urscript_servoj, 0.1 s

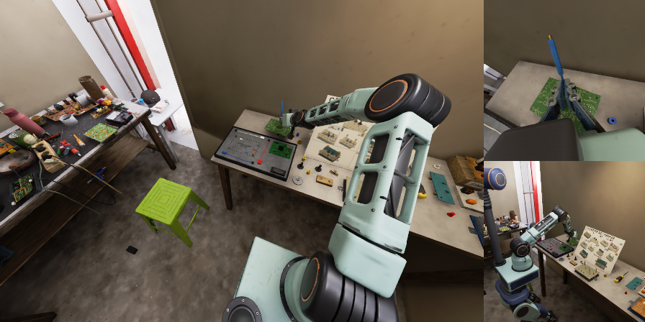R joints 7 58 28 88 -6 -10 -25, 763 221 866, 68 39 -62, 49 -87 -1, 3. Torso joints 334. Base. Camera -11 163 1461, 56 22 -80, 37 -93 0
servoj([0.1270, 1.0050, 0.4864, 1.5428, -0.0972, -0.1748, -0.4307])
rq_move(249)
set_torso([0.334])
set_base([0.000, 0.000, 0.0000])

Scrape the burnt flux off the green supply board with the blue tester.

servoj([0.1608, 0.9819, 0.4969, 1.6180, -0.1074, -0.2058, -0.4316])
rq_move(255)
set_base([0.000, 0.000, 0.0001])
